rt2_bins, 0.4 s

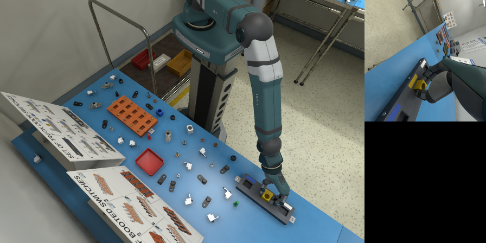R 305 660 40, 36 3 -93, -11 99 -1, 25, tips 15 27 124, 24 66 125, 6 67 126. Base. Camera 687 572 870, -37 -38 -85, -74 67 2

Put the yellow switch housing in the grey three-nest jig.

0 128 128 128 128 128 128 161 127 116 130 129 136 129 128 137 130 128 128 128
